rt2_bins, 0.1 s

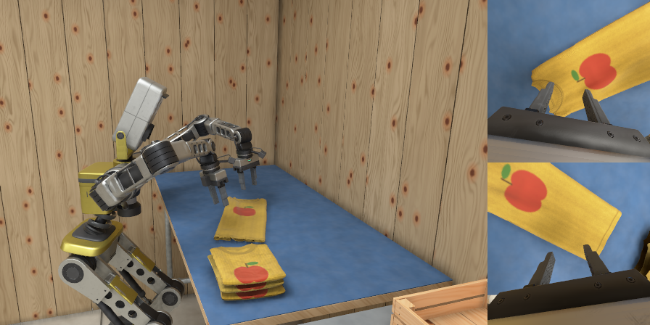R 407 -68 107, 26 0 -97, 64 -75 17, 56. L 498 150 107, 13 0 -99, -66 -75 -9, 56. Base. Camera 587 -1436 611, -7 97 -25, 100 7 1

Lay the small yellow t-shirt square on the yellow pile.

0 129 134 127 131 129 116 126 132 122 128 127 130 140 126 128 128 128
